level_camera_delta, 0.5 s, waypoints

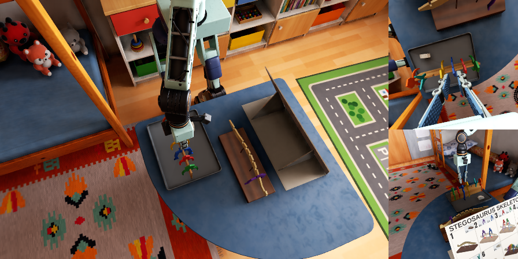R -42 773 299, 0 100 0, 35 0 -94, 22. Base. Camera 949, 0 91 41, 100 0 0

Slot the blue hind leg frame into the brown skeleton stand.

R498546498500500500500 B500500500
